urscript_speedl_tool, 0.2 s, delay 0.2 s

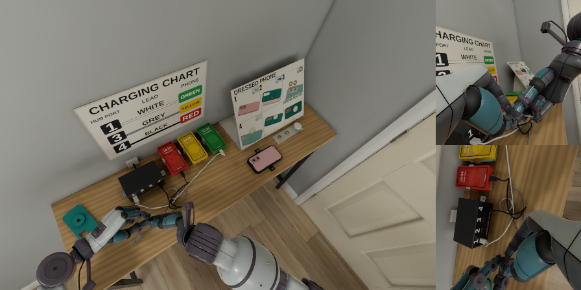R -149 809 166, -94 34 6, 33 82 47, 1, tips 22 44 153, 24 75 155, 8 54 93. L -178 803 169, 63 71 32, -25 58 -78, 0, tips 22 -45 153, 25 -70 155, 9 -55 83. Base. Camera 926, 8 86 51, 100 -9 0

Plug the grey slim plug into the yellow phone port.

speedl(in_tool([0.000, 0.000, 0.000, 0.00, 0.00, 0.00]), a=5) # right
rq_move(255) # right
set_thumb([0.002, 0.013, -0.005]) # right
set_index([0.002, -0.013, -0.004]) # right
set_middle([0.000, 0.000, -0.010]) # right
speedl(in_tool([0.000, 0.000, 0.000, 0.00, 0.00, 0.00]), a=5) # left
rq_move(255) # left
set_thumb([0.000, 0.000, 0.000]) # left
set_index([0.000, 0.000, 0.000]) # left
set_middle([0.000, 0.000, 0.000]) # left
set_base([0.000, 0.000, 0.00])
